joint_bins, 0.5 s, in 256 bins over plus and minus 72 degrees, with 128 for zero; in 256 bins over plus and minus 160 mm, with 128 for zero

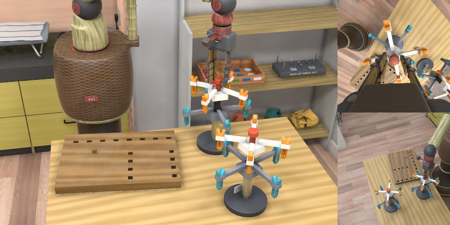R joints -44 34 17 61 0 68 -92, 554 509 289, 0 0 -100, 69 72 0, 42. Torso joints 277. Camera 1973 252 1059, -84 5 -54, 6 100 0

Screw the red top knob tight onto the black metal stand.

128 128 128 128 128 128 25 55 128
